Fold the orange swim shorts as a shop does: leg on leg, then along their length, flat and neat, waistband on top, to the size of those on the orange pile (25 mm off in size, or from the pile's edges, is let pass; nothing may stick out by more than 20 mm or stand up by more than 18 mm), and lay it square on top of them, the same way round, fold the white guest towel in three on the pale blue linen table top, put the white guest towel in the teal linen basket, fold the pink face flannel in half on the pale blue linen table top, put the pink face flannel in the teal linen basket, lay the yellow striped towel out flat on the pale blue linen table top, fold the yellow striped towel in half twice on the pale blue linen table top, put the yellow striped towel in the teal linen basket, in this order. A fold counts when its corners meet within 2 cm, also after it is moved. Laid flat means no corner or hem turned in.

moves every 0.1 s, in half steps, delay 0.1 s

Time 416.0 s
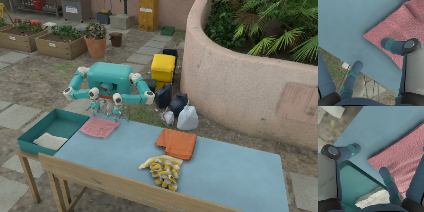C533 R378817694500600501471501404045t500471623i596500608m500529623r404500608e317787725 L432817676500600501471501404044t500529623i596500608m500471623r407500611e494778708

R498516498502500500500e492494500 L502516502
R496516498e494490498 L502516500
R496514500502500500500e494488498 L502514500502500500500
R498514500502500498500e492490500 L502514500
R498514498502500498500e492490500 L502514502
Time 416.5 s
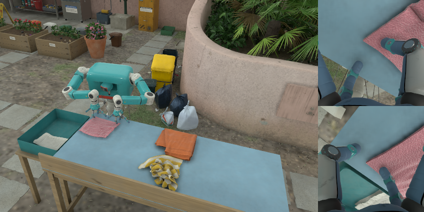C533 R377821694500600502471502404045t500471623i596500608m500529623r404500608e315785724 L432821676500600503471503404044t500529623i596500608m500471623r407500611e494780708

R498512500e494488498 L502512502
R500508504e496486498 L502508504502500498500
R500506508e496488498 L502506508
R502506512m500501501e496496500 L504506512
R502506514m500501501e498498500 L507506516
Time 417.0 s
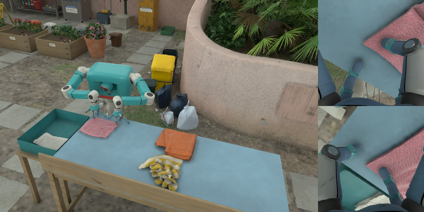C533 R377822694501600503471503404044t500471623i596500608m500528623r404500608e313782724 L432822676501600503471503404044t500529623i596500608m500471623r407500611e494781708

R505506516e498494500 L507506520
R505506518e498488498 L507506522
R505506520e496488498 L507506522
R505506522e498488498 L509506522t500499501
R507506522 L509506522
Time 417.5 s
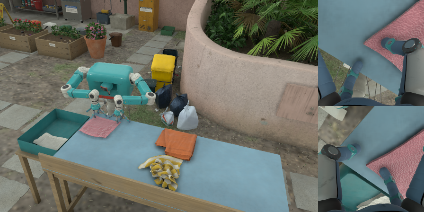C533 R378822697501600502471503404045t500471623i596500608m500529623r404500608e312780724 L434822681501600503471503404044t500529623i596500608m500471623r407500611e497781709

R507508520 L507506522
R505508520 L507508522
R505508520m500499501 L509508522
R505508522 L509508524
R507508522m500498501 L507508524502500500500
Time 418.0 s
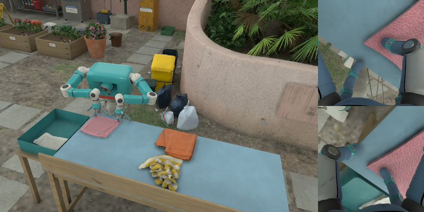C533 R379822701501600502471502404046t500471623i596500608m500530623r404500608e312780724 L435822685501600502471503404045t500529624i596500608m500471623r407500611e500781711

R507508522500500502500 L507508524498500500500
R507510522494500502500m500497500 L509510524494500502500
R505512522488500504500 L509510524490498504500t500498500
R505514522486500506500m500497500 L509512524486498504500t500498499
R507514524482500507500m500497500 L509514524482500505500
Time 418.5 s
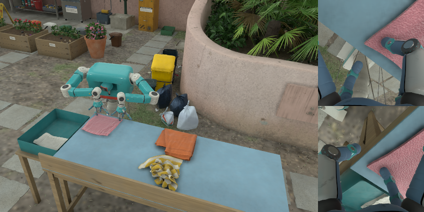C533 R381823706500600496471496404046t500471623i596500608m500530623r404500608e312780724 L437823691499600496471496404045t500529624i596500608m500471623r407500611e505782714

R507514524480500507500 L509514526480500505500t500498499
R507514524478500507500 L509514524480500507500
R505516522478500507500m500496500 L509514522478500507500
R505516520478500507500e516478495 L507514522478500507500t500497500
R505516518478500509500m500494499e518462493 L507514520478498507500
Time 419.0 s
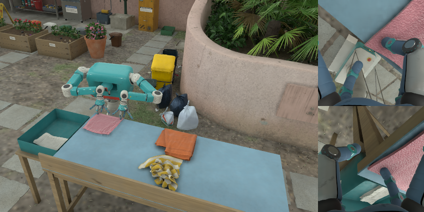C533 R382824710493597476472475407047t500471623i596500608m500531624r404500608e314778724 L438824696493597476472475407045t500530623i596500608m500471623r407500611e512783719

R502516514480500507500m500492499e518470495 L507512516480498507500
R502514512482500507500m500491498e518488497 L504512512482500507500t500495499
R502512508484500507500m500490498e518490497 L502512506484500505500
R500512506488500504500m500490497e518484499 L504512504486500502500
R500510504494500502500m500490497
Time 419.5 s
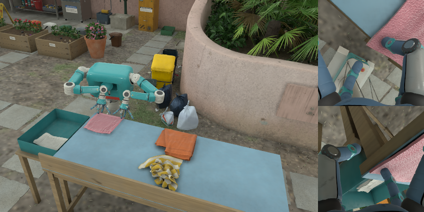C533 R383826712487590457474456414048t500471623i596500608m500532624r404500608e319772723 L439826698487590458474456414045t500530624i596500608m500471623r407500611e517785724

Rm500490497 L502508502t500495499
Rm500490498
hold
R500506504 Lt500495499
R500504504m500490498 L502504502
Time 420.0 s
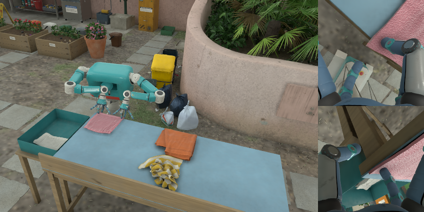C533 R383826712486588454475452416046t500471623i596500608m500530623r404500608e320771723 L439826698486588455474453416044t500529623i596500608m500471623r407500611e518785725

R500502504 L502500502e498504498
R500498502 L502498502
R500496500 L500496500t500497499
R498496496 L500496496t500498499
R498500494m500498500 L498498492t500500499
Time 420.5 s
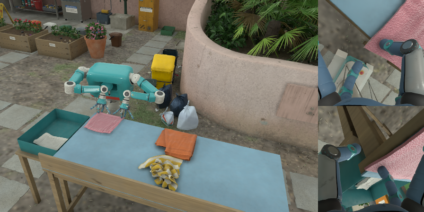C533 R383825712486588455475453415039t500471623i596500608m500523622r404500608e320770722 L439825698487589455474453415041t500526623i596500608m500471623r407500611e518786725

R498502492m500501500 L496502490t500503501
R498506492m500503501 L496504492
R498508496m500504501 L498508496t500503501
R498510498m500505501 L500510498
R500512500m500505502 L500510500
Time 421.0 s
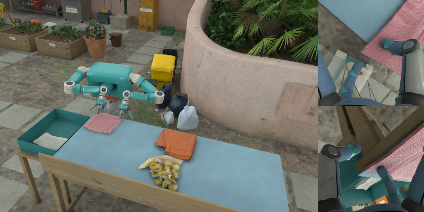C533 R382825710487588455475453415039t500471623i596500608m500523622r404500608e319770723 L438825696487589455474454415043t500528623i596500608m500471623r407500611e517786724

Rm500505502 L500508502
R500510504m500505502 L502508504
R500508506 L502508506
R502508510 L502506510
R502508512m500502501 L504506510
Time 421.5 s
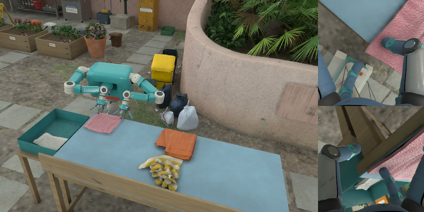C533 R382826711487588454475453416045t500471623i596500608m500529623r404500608e319771723 L438826696486588455474453416045t500530623i596500608m500471623r407500611e517786724

R502506512 L504506510
R502506510m500498500 L502506510t500497500
Rm500496500 Lt500496499
R500504506m500494499 Lt500495499
Rm500493499 L502506504t500494499
